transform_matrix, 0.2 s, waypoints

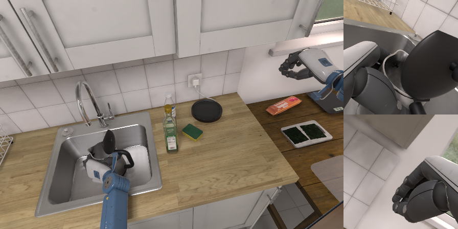R 634 -558 308, 73 -9 -68, 66 -15 73, 0, tips 21 58 176, 30 74 178, 6 72 177, -18 74 173, -39 77 155. L 869 280 -29, 76 -39 -52, -46 -89 -1, 119, tips 22 2 178, 29 -136 179, 6 -140 178, -18 -140 172, -40 -137 151. Camera 178 194 805, 66 -28 -70, -46 -89 -7
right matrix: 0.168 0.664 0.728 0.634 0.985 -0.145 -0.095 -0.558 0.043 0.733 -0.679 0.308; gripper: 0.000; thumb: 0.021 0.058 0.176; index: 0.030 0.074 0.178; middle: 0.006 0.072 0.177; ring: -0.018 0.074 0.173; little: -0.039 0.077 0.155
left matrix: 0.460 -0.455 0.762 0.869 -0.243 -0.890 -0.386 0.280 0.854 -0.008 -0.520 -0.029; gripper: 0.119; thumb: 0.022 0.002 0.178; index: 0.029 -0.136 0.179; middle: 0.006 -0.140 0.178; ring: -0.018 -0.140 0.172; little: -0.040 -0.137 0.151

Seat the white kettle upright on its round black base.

right matrix: 0.168 0.665 0.728 0.634 0.985 -0.144 -0.095 -0.557 0.042 0.733 -0.679 0.308; thumb: 0.021 0.059 0.175; index: 0.029 0.071 0.177; ring: -0.018 0.075 0.173; little: -0.039 0.078 0.155
left matrix: 0.462 -0.454 0.762 0.869 -0.239 -0.891 -0.386 0.280 0.854 -0.004 -0.520 -0.030; gripper: 0.104; thumb: 0.022 -0.035 0.179; index: 0.029 -0.119 0.181; middle: 0.006 -0.128 0.178; ring: -0.018 -0.132 0.173; little: -0.039 -0.138 0.151
